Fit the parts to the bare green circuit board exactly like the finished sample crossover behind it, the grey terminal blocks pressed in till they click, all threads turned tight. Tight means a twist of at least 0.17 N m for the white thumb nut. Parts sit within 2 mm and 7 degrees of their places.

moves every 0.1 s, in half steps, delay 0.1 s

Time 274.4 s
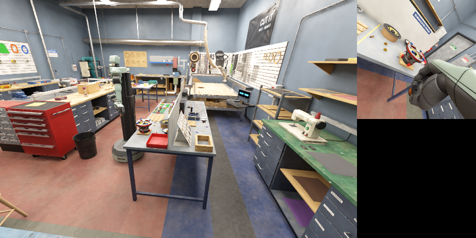C522 R318668691505597477585484451023t519535648i531576650m508576649r486551568e272672779

R629518526505472498500
R628518528504472499500
R629516532504472499500
R625516542505472498500
R621516553505472498500
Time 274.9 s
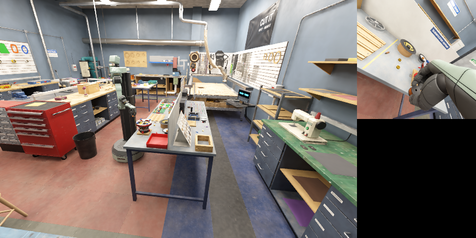C522 R353673700509598484596487474023t519535648i531576650m508576649r486551568e282670774

R611514569504470499500
R603514581504470499500
R593512592504472501500
R582512603502474501500
R570510614502474501500
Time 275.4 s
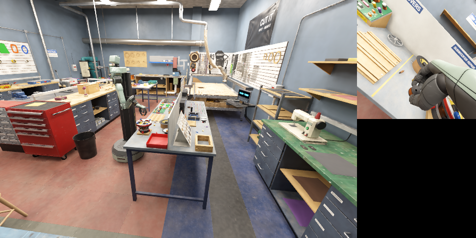C522 R382677722510599490599490500023t519535648i531576650m508576649r486551568e293668774

R560508619504474501500
R552508622503476503500
R547510625503476503500
R547508625504476501500
R547508625504476501500
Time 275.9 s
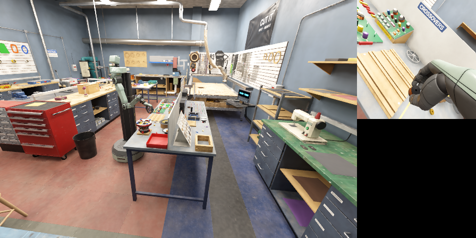C522 R397680756509599494597493523023t519535648i531576650m508576649r486551568e298668782

R547508625503476503500
R547508625503476503500
R547508625503476503500
R549506625503476503500
R549506625504476501500
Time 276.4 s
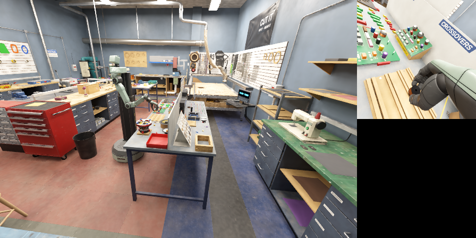C522 R410683791506600497590496544023t519535648i531576650m508576649r486551568e306667790

R549506625504478501500
R547508625503478503500
R548508623503476503500
R547508618504476501500
R544510609504480501500
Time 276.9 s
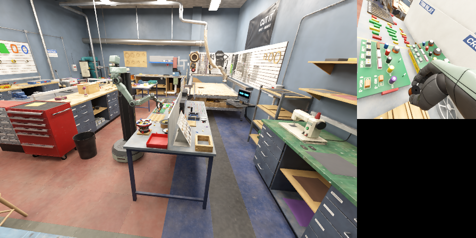C522 R423685825502600499578498563023t519535648i531576650m508576649r486551568e320661800

R534522584504486501500
R527532556504490499500
R517532529
R511526512
R506516502
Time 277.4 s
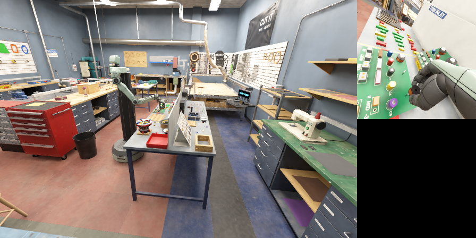C522 R430692843501600501571498571023t519535648i531576650m508576649r486551568e329655807

hold
hold
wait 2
R500500500499500502500
R499504502499500508500
R501506503501500509500
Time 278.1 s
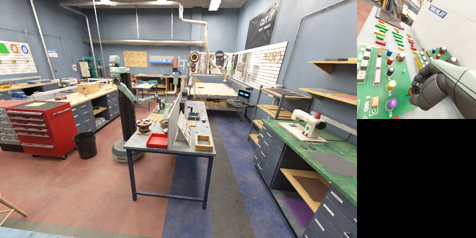C522 R431694843501600502571498571023t519535648i531576650m508576649r486551568e329655807

R502508501501500504500
R500510500
R498510499
R498510499
R500510500
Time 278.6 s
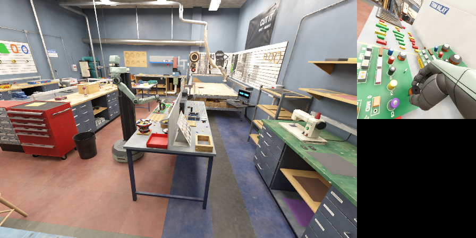C522 R431696843497600502571501571023t519535648i531576650m508576649r486551568e330653807

R500512500
R500512500
R500510500
R500510500
R500510500
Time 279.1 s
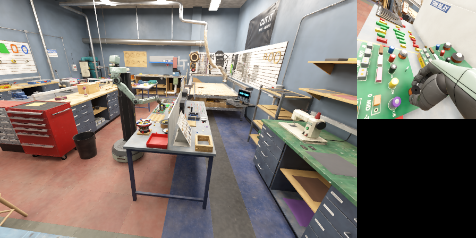C522 R431700843497600502571501571023t519535648i531576650m508576649r486551568e330654807

R500510500
R500510500t500519494m500493497
R500510500
R500510500
R500510500
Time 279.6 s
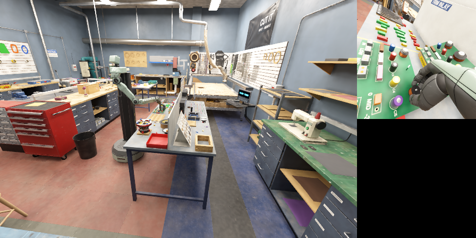C522 R431703843497600502571501571023t519535648i531576650m508577649r486551568e330654807

R500508500
hold
hold
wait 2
Rt501511497i499494498m500495498
Rt500502500i500499500m500499500
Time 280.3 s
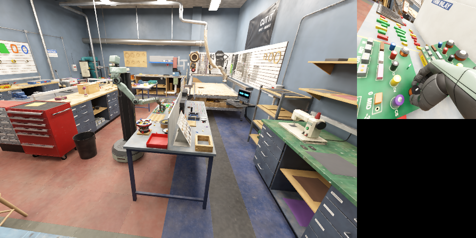C522 R431704843497600502571501571023t518535648i531576650m508577649r486551568e329654807

Rt500499500i500501500m500501500
hold
Ri500501500m500501500
Rt500500499i500501500m500501500
Rt500497500i500504500m500505500
Rt500494500i500508500m500507500r500498505
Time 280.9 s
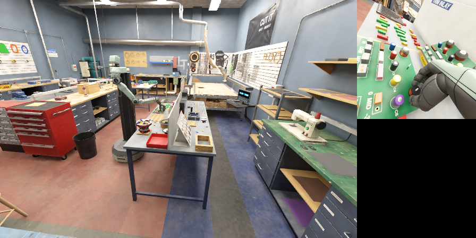C522 R431704843497600502571501571027t518532649i531578650m508578649r486551568e329654807

Rt501495500m500505500r500499506
Rt501498500i500503499r500499507
R500494500r500499507
R500482500i500499500
R500464500r500499504
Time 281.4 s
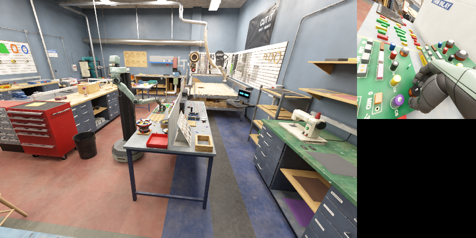C522 R431704843497600502571501571038t519527648i531584649m508585649r486549576e330654807

R499440497
R494428492t500496500i500504500m500504500
R489436477499502502500t500493500i500508500m500507500
R480454455500508500500t500490500i500510500m500510500
R468472423499516497500t500490500i500510500m500510500
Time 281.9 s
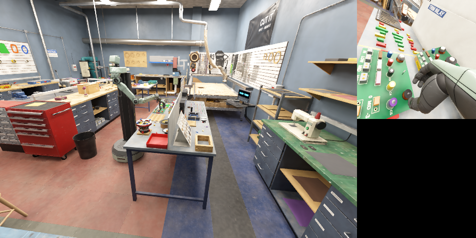C522 R430690842497600502571501570042t519526648i531586650m508587649r486548579e330653806

R458484396499522497500
R453490380499524497500
R451494373499526497500
R451494373499526497500
R451494373497526497500
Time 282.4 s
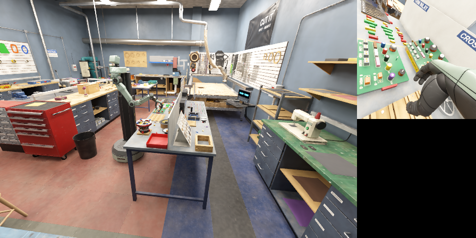C522 R419683813501600502584498554064t519515648i531598650m508598649r486548579e317662796

R450494372496526499500
R450494372497526497500
R451494373497526497500
R451494373497526497500
R451494373497526497500
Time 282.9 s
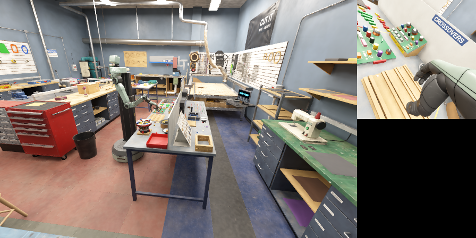C522 R406681778506600500595495532064t519515648i531598650m508598649r486548579e304667788

R451494373497526497500
R451492373497526497500
R450492372497526497500
R447494373497526497500
R441492378497526497500
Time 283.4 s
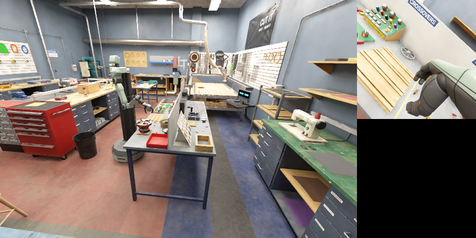C522 R393679743510599497599491508064t519515648i531598650m508598649r486548579e297668780

R431490382497528497500
R420488391497530497500
R407488402496532499500
R397486413494532498500
R388484427492532497500
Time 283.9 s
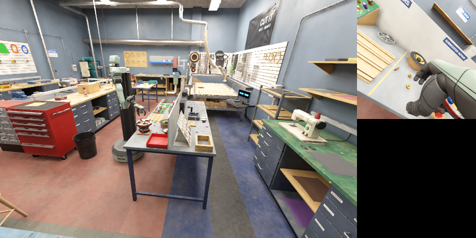C522 R372676712512599492597487482064t519515648i531598650m508598649r486548579e290669774

R381484441494532500500
R376484454493532502500
R371484463494532500500
R369484469494532500500
R368484473496530501500
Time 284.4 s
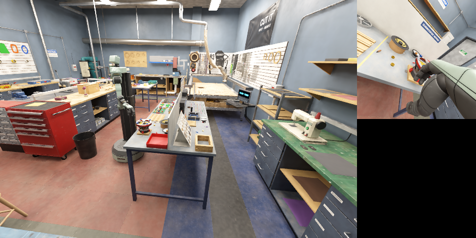C522 R343671697511598484589483457064t519515648i531598650m508598649r486548579e278672778

R370484473496530501500
R370482473495530502500
R368482473495530502500
R368482473496532501500
R370484473496532501500
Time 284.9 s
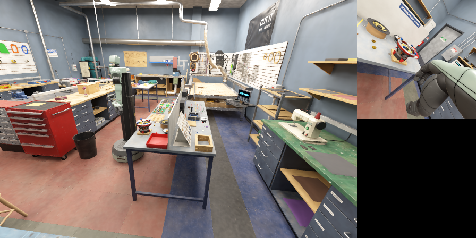C522 R303666689506597476571479433064t519515648i531598650m508598649r486548579e270673783

R368484471495530502500
R368484471493530502500
R376484473496528501500
R393484477496526501500
R416488481496520501500
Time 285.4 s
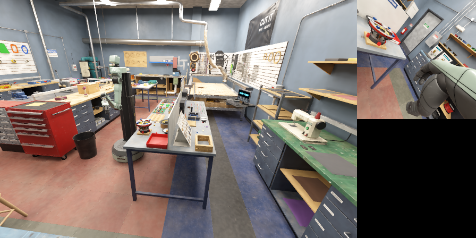C522 R268661681500596471550475417064t519515648i531598650m508598649r486548579e264673781

R443494486497514501500
R469496491499508502500
R489498496
R496500499
hold
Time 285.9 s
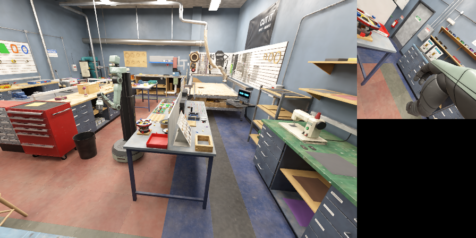C522 R254659678497595469540473412064t519515648i531598650m508598649r486548579e260672778

hold
hold
B503500499
B509500499
B514500499
B519500498
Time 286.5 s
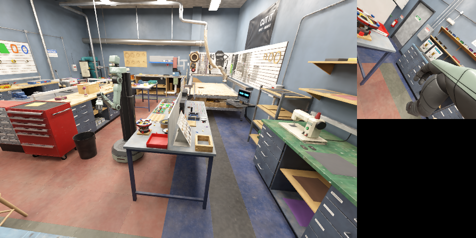C522 R253659676497595469540473412064t519515648i531598650m508598649r486548579e260672776

B523500497
B528500497
B532500497
B537500496
B541500495
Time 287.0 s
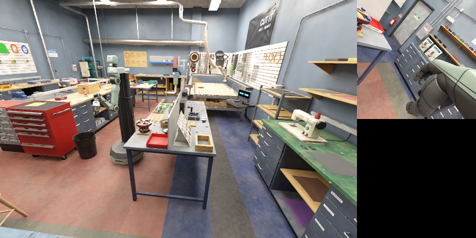C522 R250659661496595469539473412064t519515648i531598650m508598649r486548579e258672763

B544500495
B547500495
B551500494
B555500494
B557500494
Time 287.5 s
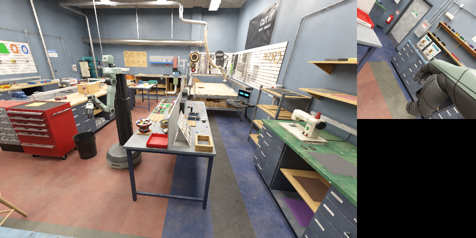C522 R244659636496595469537473411064t519515648i531598650m508598649r486548579e254672738

B559500493
B561499493
B563499493
B564500495
B565500495
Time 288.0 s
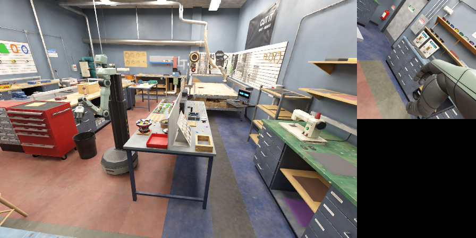C522 R235659603495595470535473410064t519515648i531598650m508598649r486548579e247672706

B566499493
B566499492
B565500494
B565500495
B564499493
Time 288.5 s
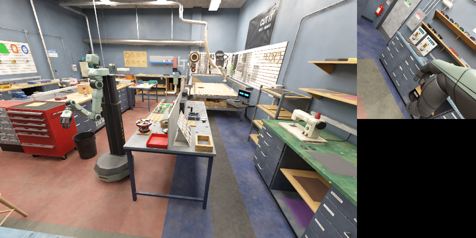C522 R225659568494595470533473409064t519515648i531598650m508598649r486548579e240672670

B562499492
B560500495
B558500496
B556500494
B554499493
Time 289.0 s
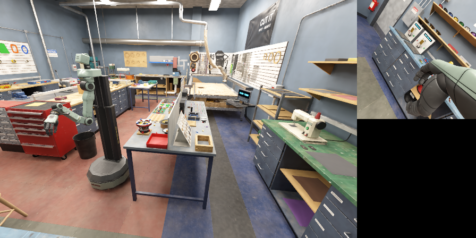C522 R215659538494595470531473409064t519515648i531598650m508598649r486548579e232672637

B551499494
B547500496
B543500498
B539500496
B535500496
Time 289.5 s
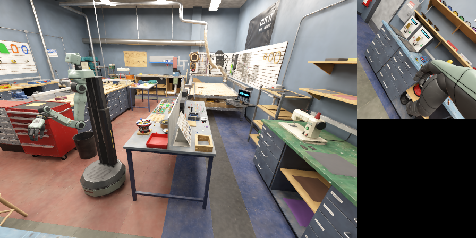C522 R205659510493595470529473408064t519515648i531598650m508598649r486548579e225672611

B531500497
B526500497
B521500497
B516500498
B512500499
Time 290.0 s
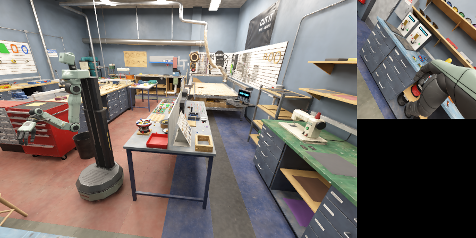C522 R200659496493595470528473408064t519515648i531598650m508598649r486548579e220672596

B507500499
hold
B503500503
B506500507
B510500511
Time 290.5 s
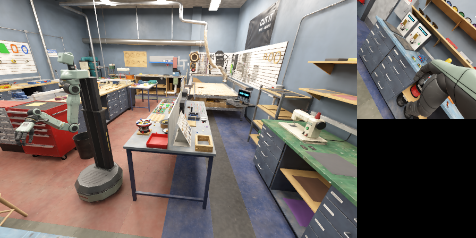C522 R200659494493595470528473408064t519515648i531598650m508598649r486548579e219672592

B514500515
B519500520
B523500524
B526500527
R503500499 B529501531
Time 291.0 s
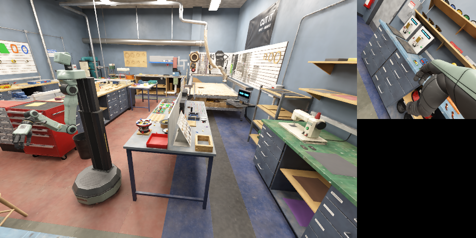C522 R207659482495595469534473410064t519515648i531598650m508598649r486548579e220672582

B533501535
B536501537
B540501541
B543502545
B546502548
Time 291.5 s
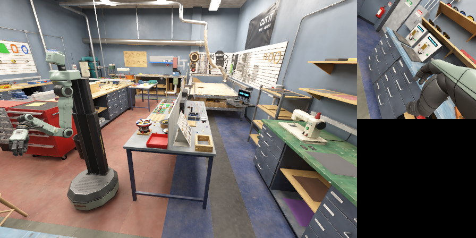C522 R225659460499595469547473416064t519515648i531598650m508598649r486548579e223672562

B548502549
B551502552
B554503556
B556503558
R503502499 B558503559
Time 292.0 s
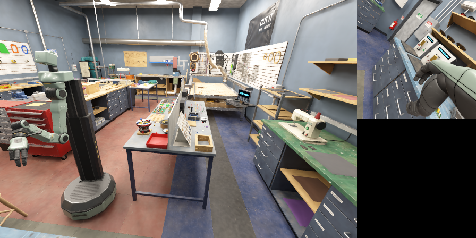C522 R256659434506595470563473427064t519515648i531598650m508598649r486548579e233672534

B560504561
R502500501 B562504563
B563504563
B564504564
B565504567
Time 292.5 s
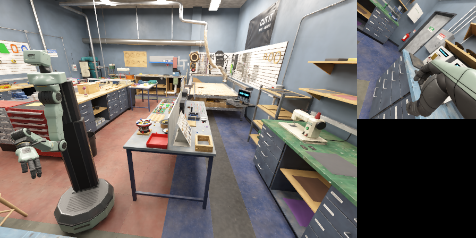C522 R299659411513595472579473445064t519515648i531598650m508598649r486548579e251672503

B566504567
B567505568
B567505568
B566505567
B566505566
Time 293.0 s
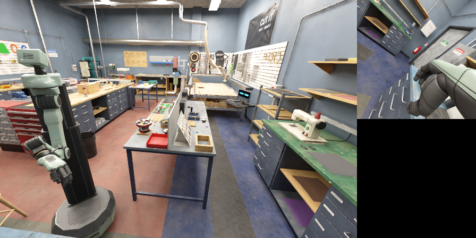C522 R350659399519595476591473467064t519515648i531598650m508598649r486548579e280672476

B566505566
B565504565
B564504564
B563504564
B562504563
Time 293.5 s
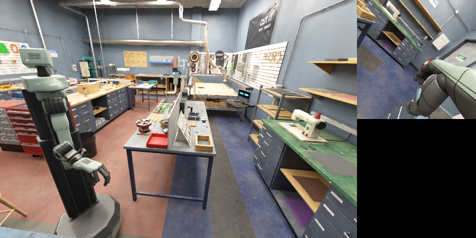C522 R402659400525595482596473492064t519515648i531598650m508598649r486548579e314672457

B560504561
B558504559
B556504557
B554504554
B552503551
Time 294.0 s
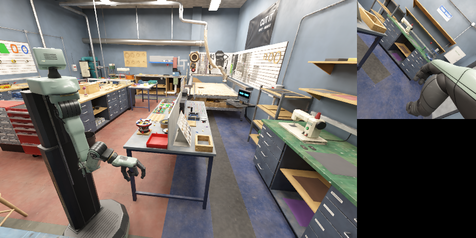C522 R447659414528595488595473515064t519515648i531598650m508598649r486548579e349672448

B549503547
B546503545
B543502541
B540502537
B537502535
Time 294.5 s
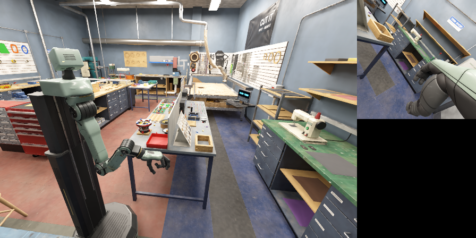C522 R480659431530595494591473532064t519515648i531598650m508598649r486548579e378672446

B534502531
R498500499 B530501526
B526501522
B522501519
R498498499 B519501516
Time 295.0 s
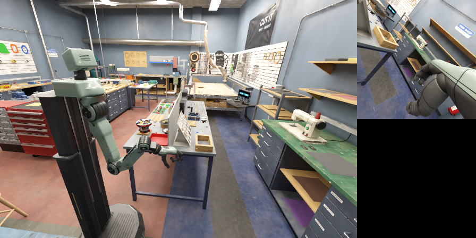C522 R498659445531595497587473542064t519515648i531598650m508598649r486548579e397672449

B515501512
B511500509
B507500506
R496498499 B504500504
hold
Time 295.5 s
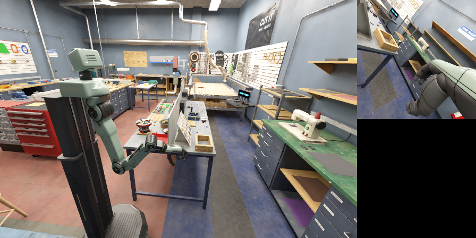C522 R506659451531595499584473546064t519515648i531598650m508598649r486548579e406672450

hold
hold
hold
hold
hold
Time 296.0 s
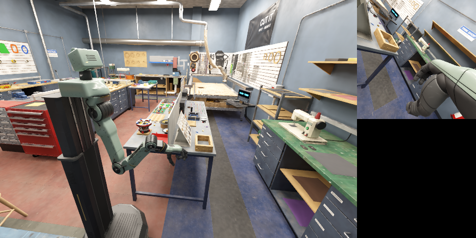C522 R506659451531595499584473547064t519515648i531598650m508598649r486548579e406672450

hold
hold
B501500500
B505500499
B510500499
B514500497
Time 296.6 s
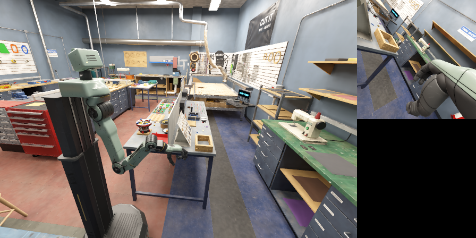C522 R506659452531595499584473547064t519515648i531598650m508598649r486548579e407672450

B518500496
B523500495
B527500494
B531500493
B535499493
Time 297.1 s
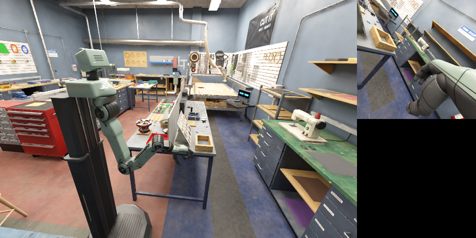C522 R517659451531595499584473547064t519515648i531598650m508598649r486548579e418672450

B539499493
B542499495
B546499495
B549499495
B552499496
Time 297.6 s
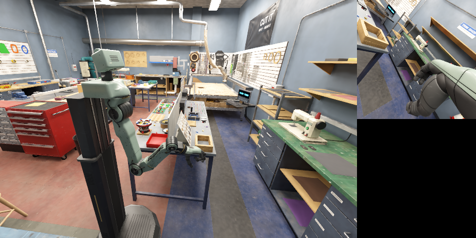C522 R539659448531595498585473545064t519515648i531598650m508598649r486548579e440672448

B555499496
B557499496
B559499496
B561499497
B563499497
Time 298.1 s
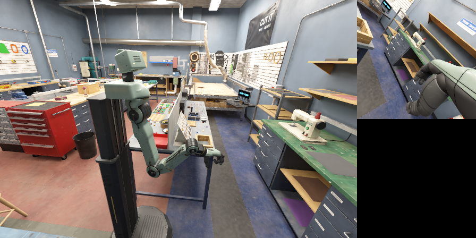C522 R567659443531595498586473544064t519515648i531598650m508598649r486548579e470672445

B564499497
B565499497
B566500497
B566500496
B566499495
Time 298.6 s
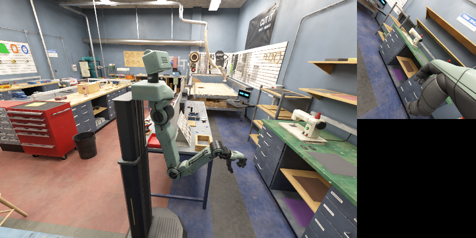C522 R605659437531595497587473542064t519515648i531598650m508598649r486548579e505672441

B566499494
B565500497
B565500497
B563500495
B562499494
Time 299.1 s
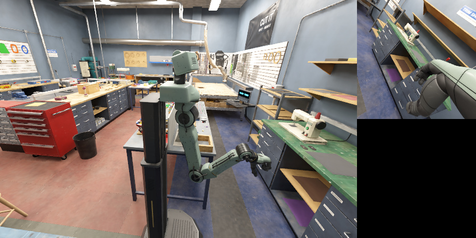C522 R641659431531595497587473541064t519515648i531598650m508598649r486548579e541672437

B560499495
B559500497
B557500498
B553500496
B550500496
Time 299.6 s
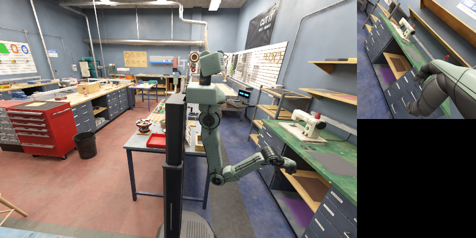C522 R674659424531595496588473539064t519515648i531598650m508598649r486548579e574672432

B548500496
B545500496
B541500496
B537500497
B534500497
